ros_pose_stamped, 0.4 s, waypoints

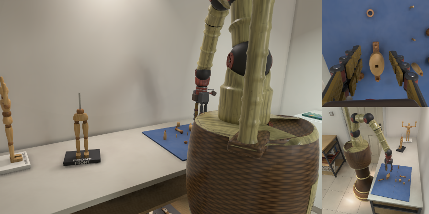R 368 -435 941, 1 2 -100, 82 -57 0, 52. Base. Camera -144 776 1341, 52 -82 -24, -84 -54 3
pose: {position: {x: 0.3685, y: -0.4350, z: 0.9414}, orientation: {x: -0.886, y: -0.464, z: -0.009, w: 0.007}}
gripper: {position: 0.0517}
base: {forward: 0.0000, left: 0.0000, turn_left: 0.000}

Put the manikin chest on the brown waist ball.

pose: {position: {x: 0.3471, y: -0.4698, z: 0.9206}, orientation: {x: -0.884, y: -0.468, z: -0.004, w: 0.006}}
base: {forward: -0.0001, left: -0.0002, turn_left: 0.000}
